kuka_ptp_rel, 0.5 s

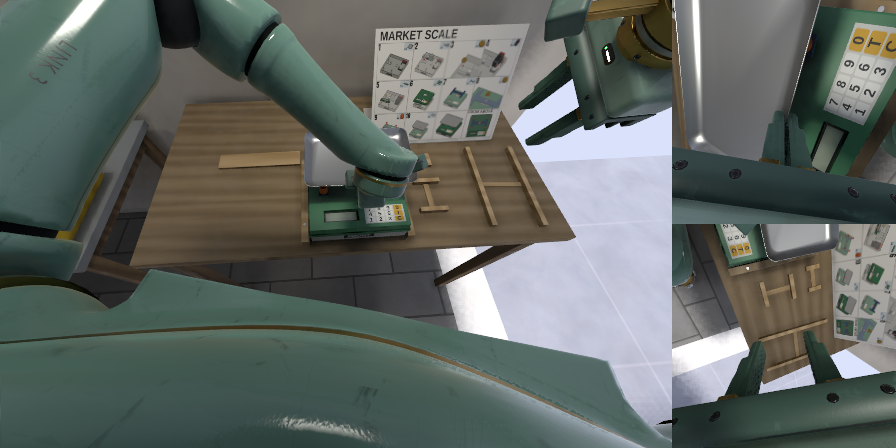R joints 127 54 -101 125 -116 100 -65, 437 -209 354, 34 3 -94, 91 26 34, 44. L joints 109 1 -124 108 -140 85 15, 446 10 138, 49 12 -86, -84 -20 -51, 2. Torso joints 351. Base. Camera 123 12 566, 44 8 -90, 19 -98 0

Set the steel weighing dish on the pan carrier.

L: PTP_REL {A1 -0.46, A2 -0.46, A3 -0.72, A4 1.00, A5 -1.45, A6 0.81, A7 2.06}
L: GRIP(0.0)
